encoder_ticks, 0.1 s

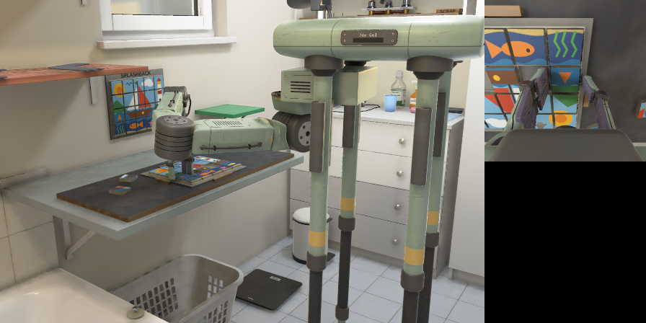R joints -63 93 79 123 -99 -98 129, 623 11 47, 0 0 -100, 17 99 0, 59. Torso joints 617. Base. Camera -276 1239 490, 46 -85 -26, -88 -47 -2
1329,3104,2948,3449,927,937,3517,59,617,0,0,2048

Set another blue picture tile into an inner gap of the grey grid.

1330,3112,2932,3442,913,928,3520,59,617,0,0,2048
